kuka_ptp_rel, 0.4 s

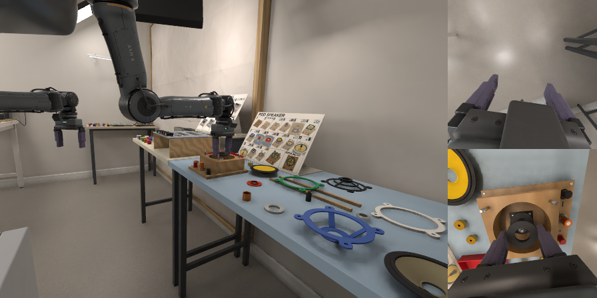R joints 7 4 45 92 -13 -99 -72, 367 -533 882, 0 0 -100, -64 77 0, 57. L joints 0 1 -11 99 4 -99 7, 428 180 874, 0 0 -100, 0 -100 0, 94. Torso joints 554. Camera -510 -545 1055, 98 0 -18, 1 -100 4

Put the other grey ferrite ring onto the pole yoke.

R: PTP_REL {A1 -0.11, A2 0.06, A3 0.06, A4 -0.48, A5 -0.02, A6 0.52, A7 -0.03}
R: GRIP(46.8)
